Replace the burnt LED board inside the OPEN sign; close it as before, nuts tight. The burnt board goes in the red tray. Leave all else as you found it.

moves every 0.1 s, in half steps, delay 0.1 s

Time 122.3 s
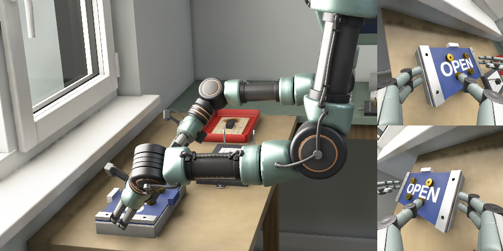C517 R477643625440566454490550586069t500457645i512543647m488542646e588590630 L461642567474566571555449567070t500544646i512457646m488457647e552590506

R496514480 L508514520
R496502475 L511502523
R498496474 L513496524
R500494475499500502500 L513494524
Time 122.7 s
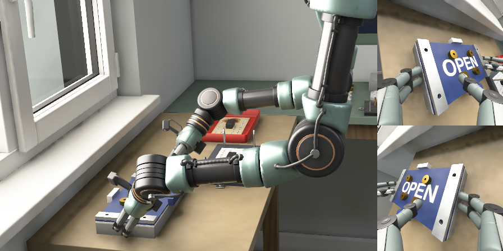C517 R476647621440566455490549586071t500457645i512545646m488545646e586590627 L462647571474566570555450567072t500544646i512455646m488455647e553590510

R498494474i500496500 L513494524m500504500
R499496478i500492501m500492501 L510496520503500499500i500508501m500508500
R498496482i500488501m500489501 L506496515i500512501m500512501
R499488485495498502500i500485501m500486501 L506488513506502500500i500515501m500516501
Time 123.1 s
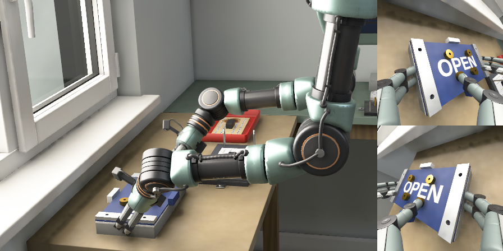C517 R476646619439567457490548587079t500457645i512553646m488553646e587590624 L463646573472567569555452569080t500544646i512447646m488447646e554590512

R498478487i500483501m500483501 L506478513506502502500i500517501m500518501
R498460487496498505500i500480500m500481500 L504460512506502502500i500520501m500520500
R500444487i500478500m500479500 L507444511506502502500i500522501m500523500
R500434487496496505500i500476499m500477500 L507434511i500523500m500524500
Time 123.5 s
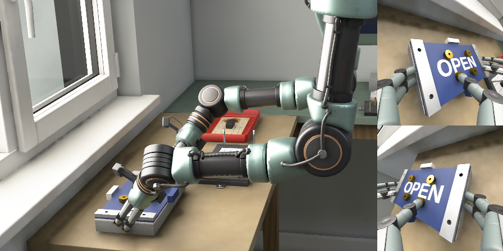C517 R476643619439566457490547587080t500457645i512554646m488554646e588590623 L463643573471566569555452569080t500544646i512447646m488446646e556590511

R500430487i500475500m500475500 L505430510i500524499m500525499
R498434489i500473499m500474499 L502434511506504500500i500525499m500526499
R496442488i500473499m500474499 L504442512i500525499m500526498
R496454488i500473498m500474498 L504454514i500525499m500527498
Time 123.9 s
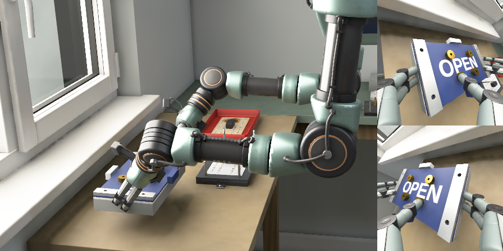C517 R477631620438566457489547588076t500457645i512550646m488550646e590590623 L463631572471566569555453569076t500544646i512451646m488450646e557590510

R498468487i500473497m500474498 L506468515i500526498m500527497
R499480485i500473497m500474497 L505480516m500527497
Ri500473497m500474497 L507486517i500526497m500527497
Ri500473497 Lm500527497
